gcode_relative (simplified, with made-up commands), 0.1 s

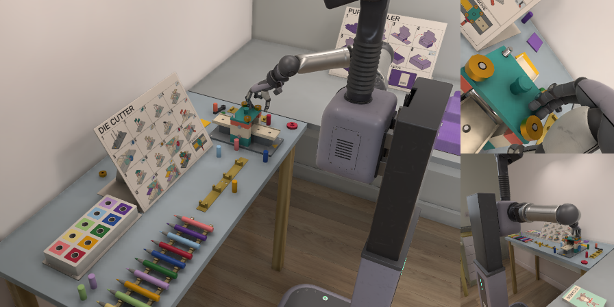R 441 -279 123, 0 -1 -100, 100 3 0, 42, tips 13 12 104, 20 67 105, 5 66 105, -8 34 55. Base. Camera -170 1081 1007, 38 -71 -59, -88 -47 0

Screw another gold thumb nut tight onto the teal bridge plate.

G91 G1 X-0.5 Y-0.6 Z9.2 A0.0 B0.0 C0.2 S46.0
M100 (middle) 0.0 -1.4 0.7
